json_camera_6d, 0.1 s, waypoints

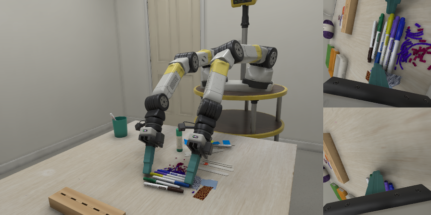R -51 223 807, -12 92 -38, 42 40 82, 0. L 88 235 732, -33 86 -40, 38 50 78, 0. Camera 424, -5 -97 -24
{"right": {"position": [-0.051, 0.223, 0.807], "rotation": [-0.901, 0.057, 0.430, 0.415, 0.396, 0.819], "gripper": 0.000}, "left": {"position": [0.088, 0.235, 0.732], "rotation": [-0.864, -0.105, 0.493, 0.381, 0.504, 0.775], "gripper": 0.000}}

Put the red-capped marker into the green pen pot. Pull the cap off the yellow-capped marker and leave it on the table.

{"right": {"position": [-0.050, 0.214, 0.804], "rotation": [-0.901, 0.060, 0.429, 0.416, 0.396, 0.818], "gripper": 0.000}, "left": {"position": [0.084, 0.225, 0.732], "rotation": [-0.858, -0.112, 0.501, 0.386, 0.504, 0.773], "gripper": 0.000}}
